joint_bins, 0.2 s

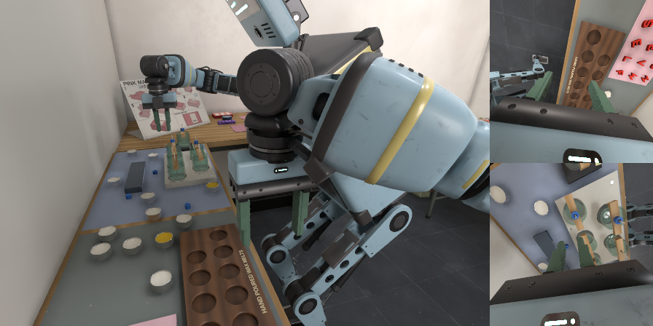R joints 127 57 -77 109 -83 105 -28, 488 -300 145, -1 0 -100, -98 17 1, 23. L joints 139 87 -81 131 -73 108 -43, 344 390 164, 0 0 -100, 100 -1 0, 70. Torso joints 299. Base. Camera 467 688 408, -25 -88 -40, -96 28 -2

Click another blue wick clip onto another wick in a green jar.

133 114 118 119 127 122 159 54 132 127 131 126 132 132 129 161 121 128 128 128
